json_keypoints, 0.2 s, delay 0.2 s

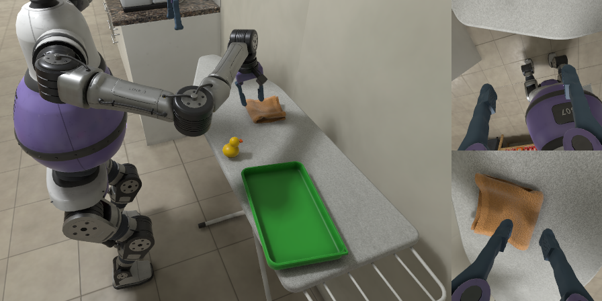R 593 -211 954, 18 -2 -98, -97 14 -18, 44. L 420 100 1132, 0 0 -100, 0 -100 0, 100. Camera 176 -1045 1563, 26 69 -68, 93 -36 0
{"right": {"points": [571.7, -207.8, 1071.6, 624.0, -215.1, 959.2, 562.1, -206.3, 947.8]}, "left": {"points": [420.4, 100.2, 1252.1, 420.5, 40.2, 1132.1, 420.4, 160.2, 1132.1]}}

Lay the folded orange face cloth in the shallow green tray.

{"right": {"points": [577.9, -206.4, 1028.9, 629.2, -213.4, 916.1, 567.3, -204.5, 905.2]}, "left": {"points": [420.7, 100.2, 1252.0, 420.8, 40.2, 1132.0, 420.7, 160.2, 1132.0]}}
